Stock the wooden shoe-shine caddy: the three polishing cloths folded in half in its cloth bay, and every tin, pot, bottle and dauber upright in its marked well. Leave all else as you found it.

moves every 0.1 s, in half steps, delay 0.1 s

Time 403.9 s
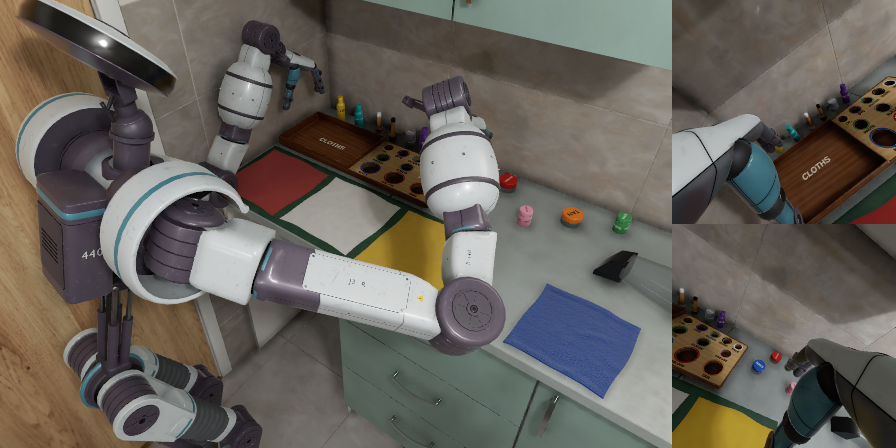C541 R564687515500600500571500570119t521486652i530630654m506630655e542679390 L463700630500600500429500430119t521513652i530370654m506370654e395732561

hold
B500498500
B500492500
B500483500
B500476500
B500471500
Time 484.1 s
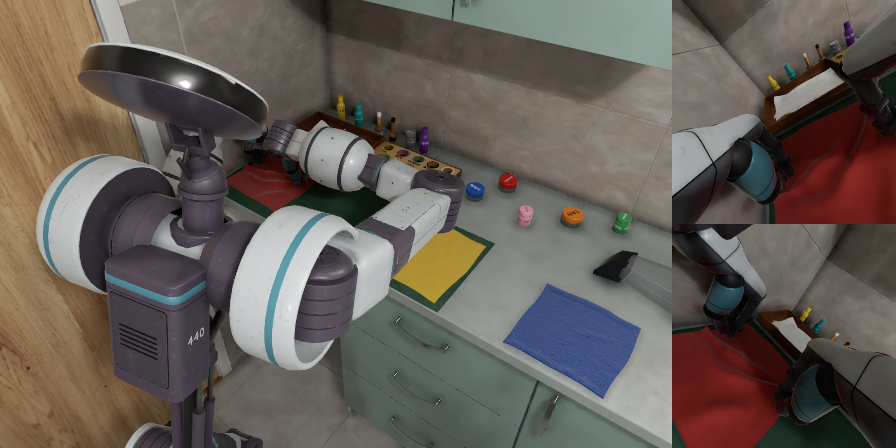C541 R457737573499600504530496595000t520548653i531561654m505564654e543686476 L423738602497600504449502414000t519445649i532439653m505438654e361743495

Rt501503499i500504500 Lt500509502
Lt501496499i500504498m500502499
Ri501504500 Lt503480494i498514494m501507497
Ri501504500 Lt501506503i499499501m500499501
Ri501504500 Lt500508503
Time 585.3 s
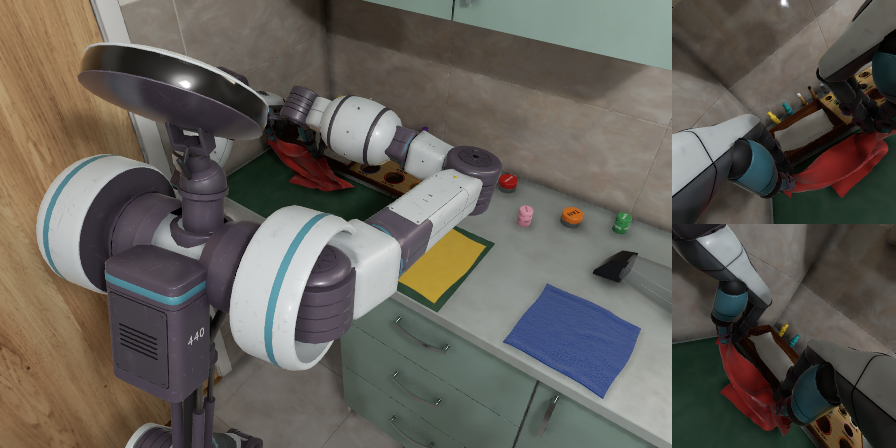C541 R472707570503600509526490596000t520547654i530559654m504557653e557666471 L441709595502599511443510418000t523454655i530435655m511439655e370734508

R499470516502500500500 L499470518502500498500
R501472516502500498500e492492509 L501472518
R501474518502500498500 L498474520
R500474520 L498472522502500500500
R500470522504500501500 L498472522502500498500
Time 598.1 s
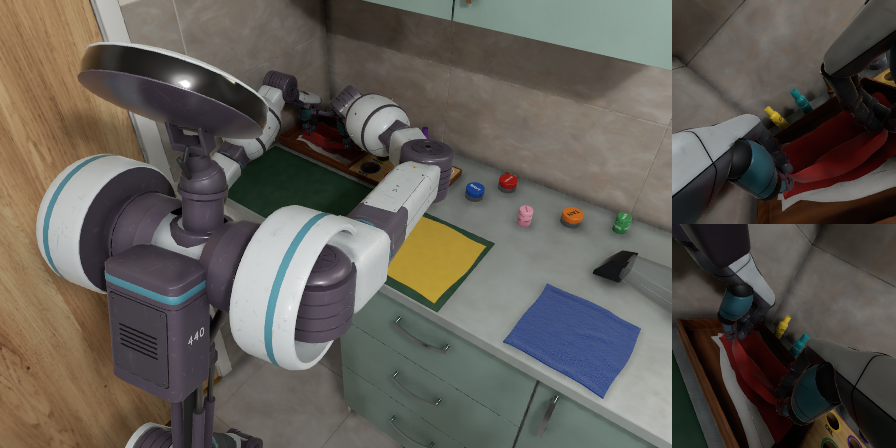C541 R495737619498600508518493598000t520549653i530568654m506568654e538671483 L463738646495599511447507415000t522452653i530432655m506432655e396716524

R495500495t501497500i500503500 L495502493t500502500i500499500m500499500
R497500495t500494500i500504501m500505500 L495502495t500505500i500496500m500498500
R495500495t499497500i500501501m500502500 L497500495
R495500495t499494500i500504500m500505500 L497500495t500506500i500494500m500495500
R495498495t500498500i500501500m500502500 L497498495t500501500i500499500m500499500
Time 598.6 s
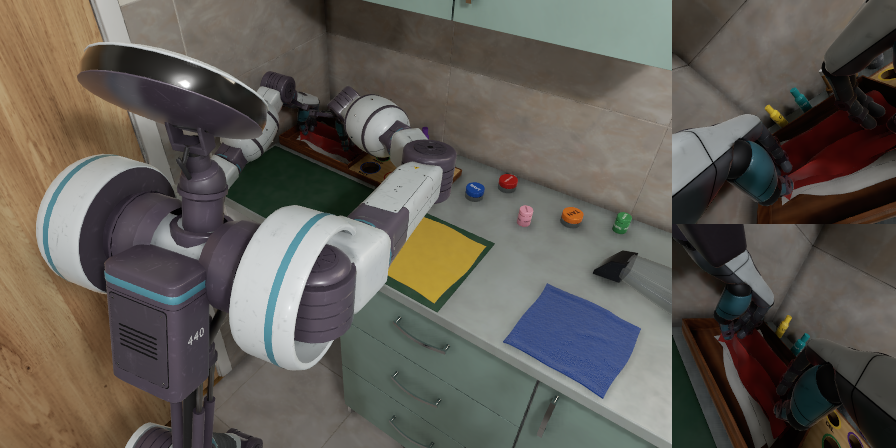C541 R494737618498600508518493598010t522543653i530573655m506573654e539671483 L462738644495599511447507415008t521456653i530428655m506428655e395717523

R497486495t500495500i500505500m500505500 L497486495t500504500i500496500m500496500
R498470498t500498500i500502500m500502500 L498470498t500502500i500499500m500498500
R500458500t500495500i500505500m500505500 L500456498t500505500i500495500m500495500
R498452498t500498500i500501500m500501500 L500452498t500501500i500499500m500499500
R498452498t500495500i500504500m500504500 L498456498t500504500i500496500m500496500
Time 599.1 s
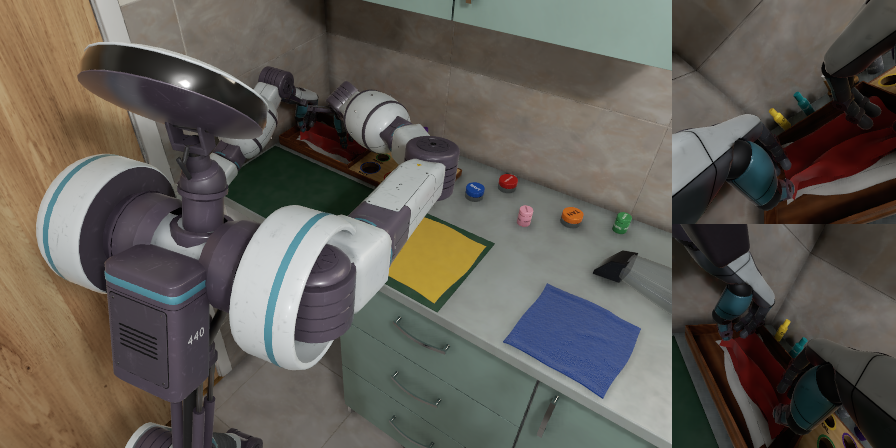C541 R493730617498600508518493598021t521538653i530578654m506579654e541666483 L462731643495599512447507415019t521462653i530423655m505422655e394715524

R499460496t500498500i500502500m500502500 L497460495t500502500i500499500m500499500
R498470487t500495500i500505500m500505500 L498468487t500505500i500495500m500495500
R498472479t500499500i500502500m500502500 L498472479t501501500i500499500m500499500
R498474467t500496500i500504500m500504500 L499476465t501504500i500496500m500496500
R500478455t500498500i500502500m500501500 L498478455t500501500i500499500m500499500
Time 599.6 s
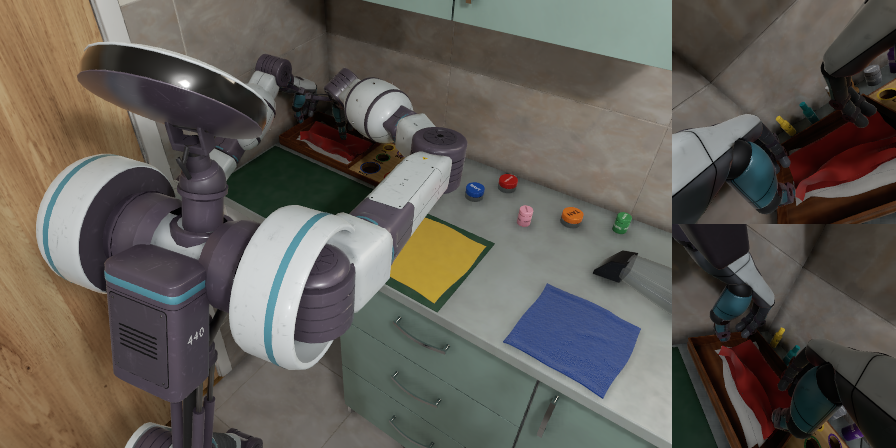C541 R493721614498600508518492598030t521533653i530583655m506583654e544662482 L461722641495599511447507415027t521466653i530419655m505419655e393715525

R500482445t500495500i500505500m500505500 L499482443t500505500i500495500m500495500
R500486439t500498500i500501500m500501500 L500486439t500501500i500499500m500499500
R498492445t500495500i500504500m500504500 L500492447t500504500i500496500m500496500
R498496459t500493500i500506500m500506500 L500498459t500506500i500494500m500494500
R498500479t501491500i500509500m500509500 L498502477t500510500i500490500m500490500
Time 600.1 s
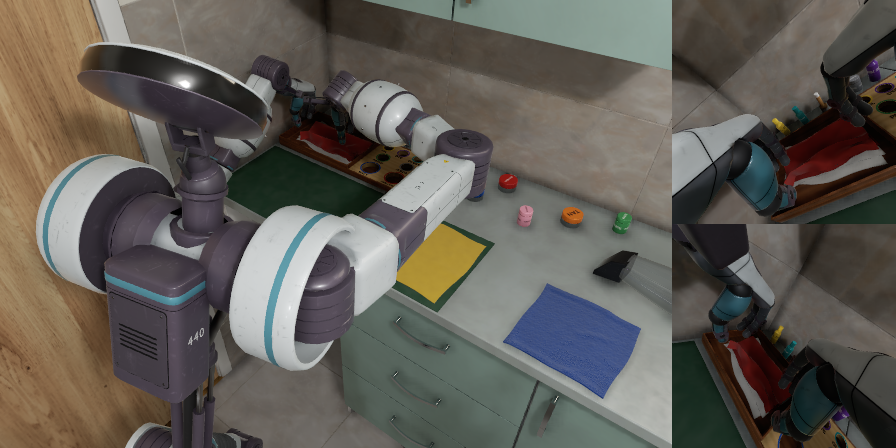C541 R493716599498600509518492598039t521528653i530588655m506588654e556660473 L461717626495599512447508415035t521469653i530414655m505414655e388723519

R499502494 Lt500509500i500491500m500491500
hold
hold
R508498489 L509500487
R517498477498502500500 L515500476500502500500
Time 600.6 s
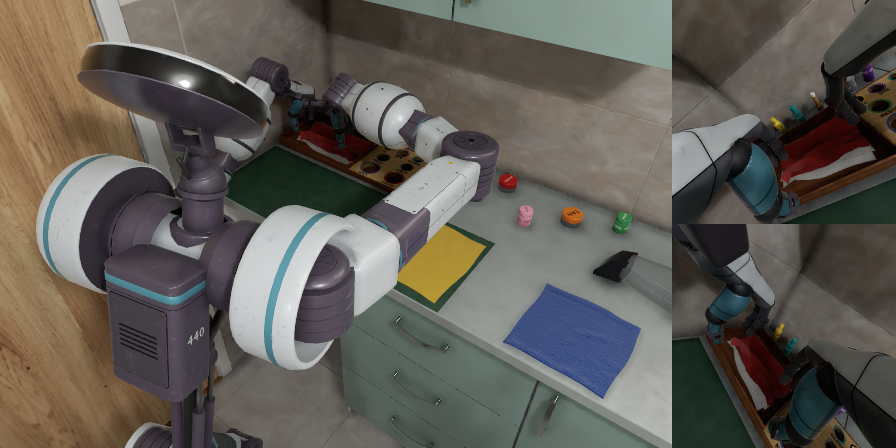C541 R492717597498600508518493598055t522521653i530596655m506596654e557660473 L460718624495599511447507415055t521479653i530404655m505404655e388723519

R523498466498504500500e527506477 L523500466500504500500
R528500461498504500500t500499500i500501500m500501500 L526500460498504500500t500501501i500499500
R534502451498504500500 L531502453498506500500
R539502444498506498500 L537500446498506500500t500501500m500499500
R542502439498506498500 L542500439498506500500
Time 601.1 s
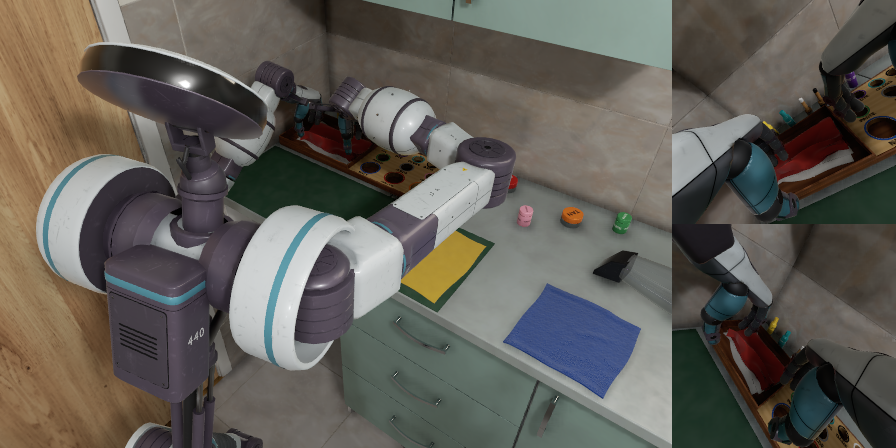C541 R499716588499600507521493597056t522520653i530596655m506596654e565661466 L466718614496599511445507417056t521480654i530404655m505404655e390726516

R545500435498506500500t500499500m500501500 L545500435496506499500
R549500434496506499500 L549502436496508499500
R549502434496506499500 L549502436496508499500
R549502434496506499500 L549502436496506499500
R551502436496506499500t500499500i500501500 L549502436496506499500t500501500i500499500m501499500
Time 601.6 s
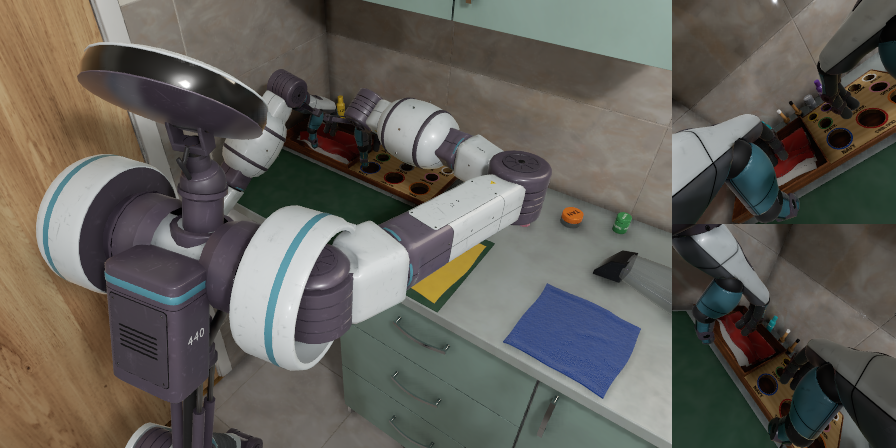C541 R511717570500600506527494596057t522519653i530596655m506597654e578660451 L479718597498600509439506421057t521481653i530403655m505403655e394731511

R552502439496506499500 L551502436498506500500
R552502439498506500500m500501500 L552502439498508500500m500499500
R552502439498506500500i500501500 L552502441496508501500i500499500e510498500
R552502439496506499500t500499500 L552502441496506501500t500501500e505494507
R552504441496506499500 L552502443496506499500e507494505
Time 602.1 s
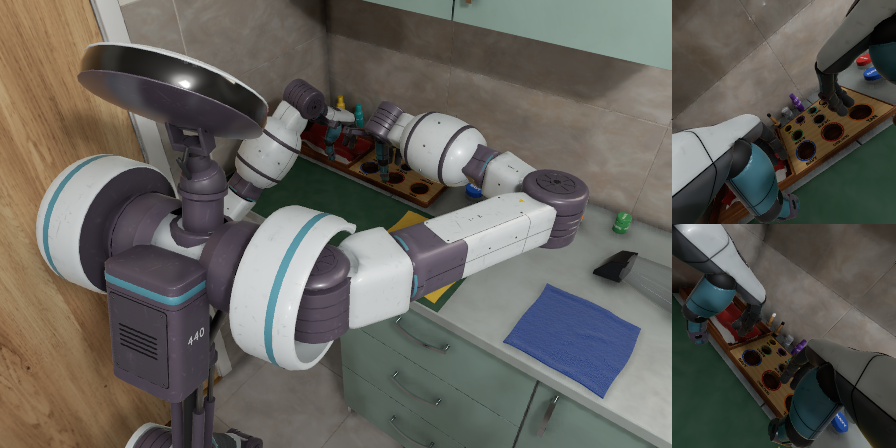C541 R527717551501600505533495594059t522519653i530597655m506598654e590659431 L494718578498600507434504425059t521481653i530402655m506402655e400734508

R554504441498506502500i500501500 L556504442496506499500i500499500m500499500e504490511
R558504440498506502500 L558504442498508500500e513492507
R563508439498506502500t500499500m500501500 L560508440496508499500t500501500e518494501
R563512439498506500500 L563512437496508499500e510486510
R565512439498506500500i500501500 L565512439496508499500i500499500m500499500e509482516
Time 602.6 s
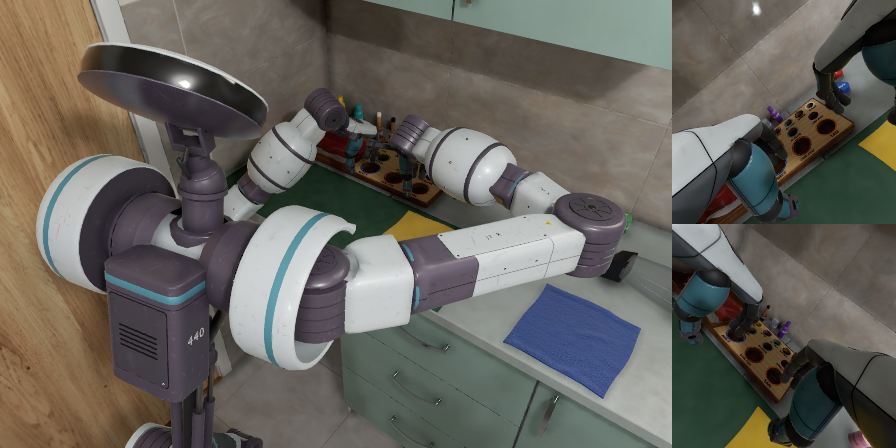C541 R540719536501600503538497593060t522518653i530598655m506598654e597659415 L508720564498600505430503429060t521482653i530402655m506401655e403732509

R565518439496508501500 L562518441496508499500e511482516
R563520439498508502500 L562520441496508499500e516484513
R562520443498506502500 L562518443498506498500e521486508
R558524444498504500500t500499500m500501500 L560526442496506497500t500501500e519486508
R553526449498504500500 L557528448496506499500e516484511
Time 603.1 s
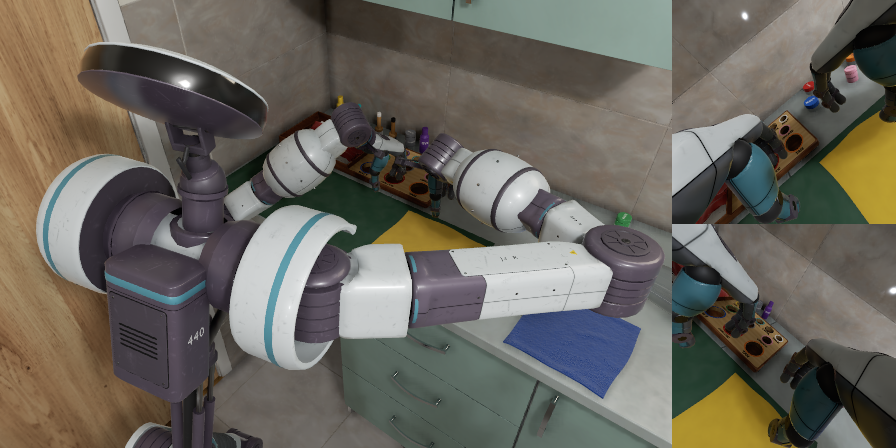C541 R558723520500600501544499590062t521517653i530599655m506599654e601658393 L525724547499600504425501433062t521483653i530401655m505401655e407727513

R550528453 L549528455498504500500e513480515
R540532461498502502500 L542530461498504498500e513490505
R533530468500502500500 L535530468
R523534476500502500500 L527536477
R518538481 L520538481
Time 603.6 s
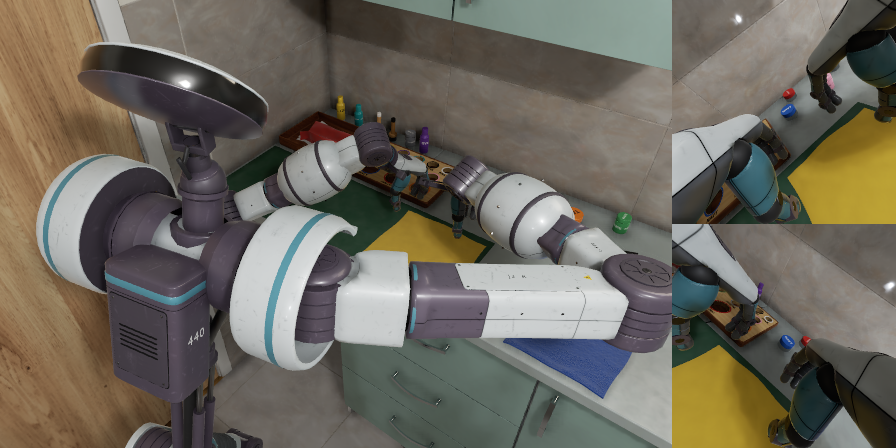C541 R570732507500600501546499589063t521517653i530599654m506600654e602659376 L539733534499600502423501436063t521483653i530401655m505400655e413725513

R512536488 L515536487500500500500
R508532491 L510530492
R503524496 L505524497
R502518498 L500518498
R500514500 L500514500
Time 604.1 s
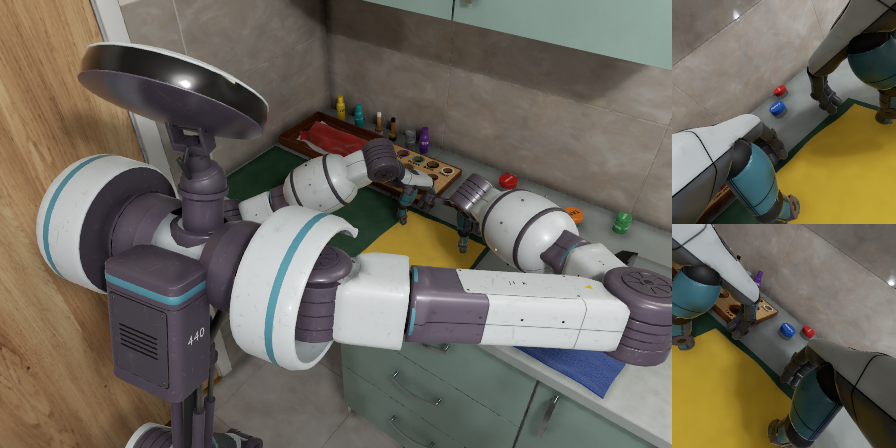C541 R573740505500600500546500589063t521516653i530599654m506600654e601661375 L542741532499600502423500436063t521483653i530401655m505400655e413729510

R498514500 L500514500
R498514500 L500514500
R500514500 L500514500
R500514500 L500512500
R500512500 L500512500
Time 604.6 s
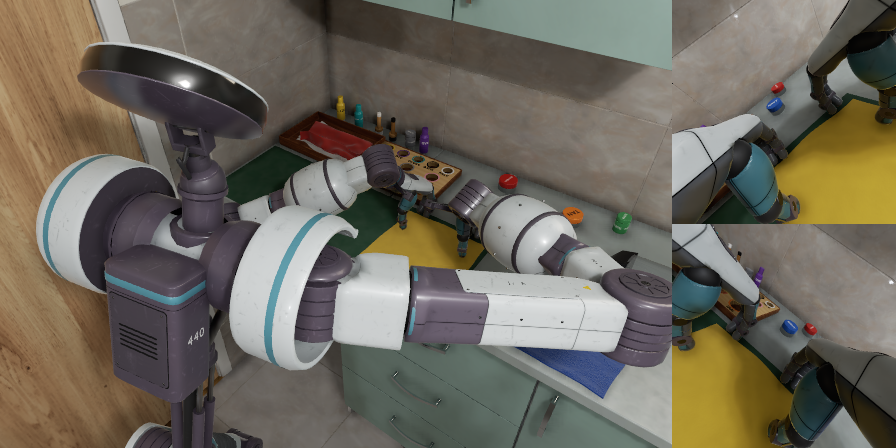C541 R573744505500600500546500589063t521516653i530599654m506600654e601663375 L542745531499600502423501436063t521483653i530401655m505400655e412730509

R500508500 L498510500
Lt501500500
hold
Ri499501500
Rt500499501
R502504500 L500508502t501501501
Rt500502500i500498500m500498500 Lt501499501i500502500m500502500
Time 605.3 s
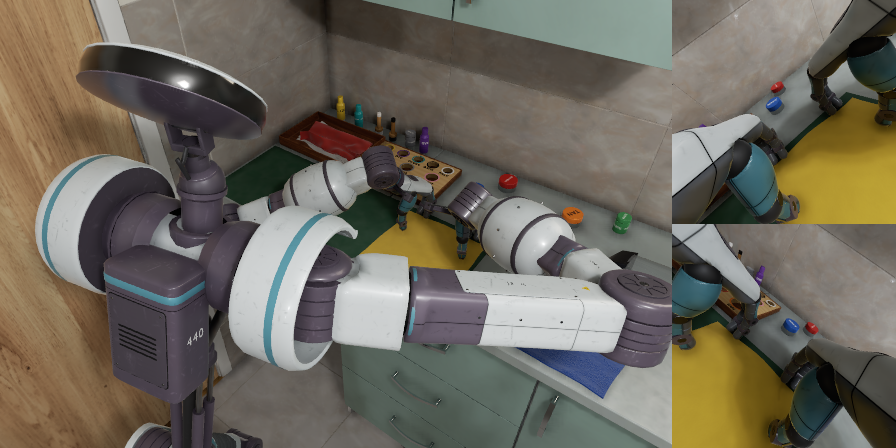C541 R573745505500600501546499589063t521517653i530600654m506600654e601663375 L541745531499600502423501436062t521483653i530400655m505400655e412730509

R502506500t500505500i500495500m500495500 Lt500495500i500505500m500505500
L500508500m500505500
Rm500495500 Li500505500m500506500
Ri500495500m500495500 Lt500495500i500505500m500506500
Rt500505500i500495500m500495500 Li500505500m500506500
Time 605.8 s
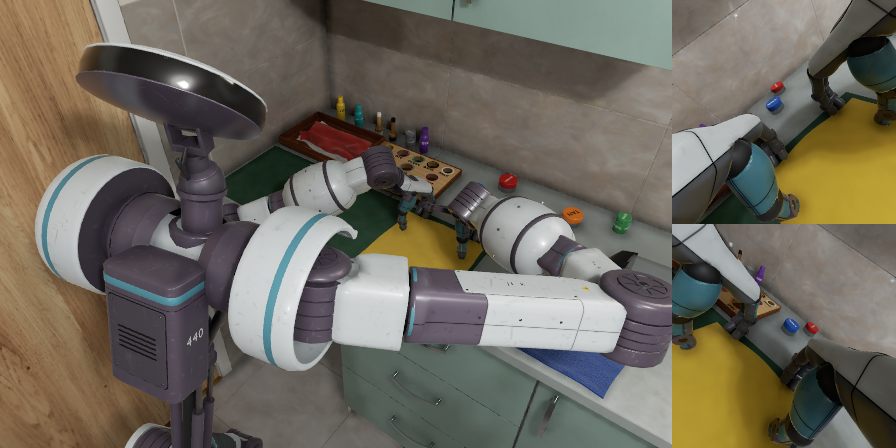C541 R572745504500600500546500589058t521518653i529597655m506594654e601663376 L541745531499600502423501436057t521482653i530403655m506407655e412730509

Rm500495500 Lt501500500i500505500m500506500
Ri500495500m500495500 Li500505500m500506500
Rt501501500i500495500m500495500 L502508502i500506500m500506500
Ri500495500m500495500 Li500506500m500506500
Ri500494500m500495500 Li500506500m500506500
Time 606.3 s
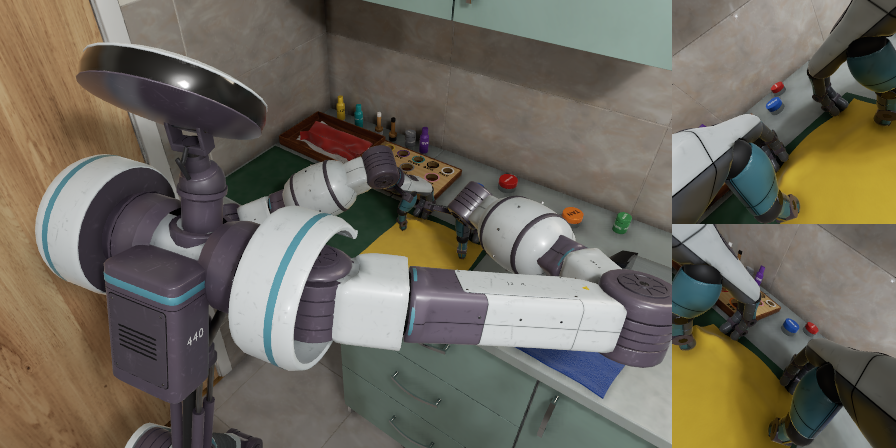C541 R573745505500600500546500589052t521518654i529593655m506586654e601663376 L542745531500600502423501436051t521483653i530407655m506416655e412730509

Ri500494500m500495500 Li500507500m500506500
Ri500493500m500495500 Li500507499m500506499
Ri500493499m500495500 Li500509499m500506499
Ri500492499m500495500 Li500509499m500506500
Ri500492499m500495500 Li500506500
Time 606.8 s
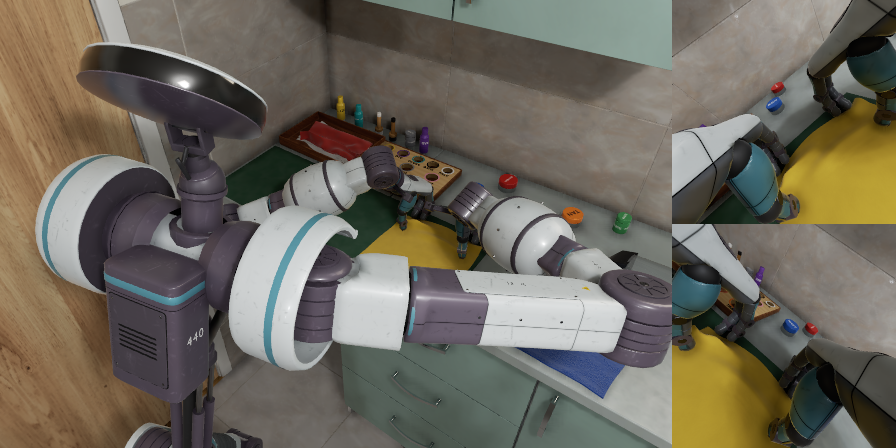C541 R573745505500600501546499589044t521518654i529585655m506579655e601663375 L541745531500600502423501436042t521482653i530414655m506426654e412730509

Ri500495500m500495500 Li500506500m500505500
Ri500495500m500494500 Li500506500m500506500
Ri501495500m500500499 Li500507500m500506500
Ri501495500 Lt500499500i500508499m500505500
Ri500495500 Li500509499m500506500
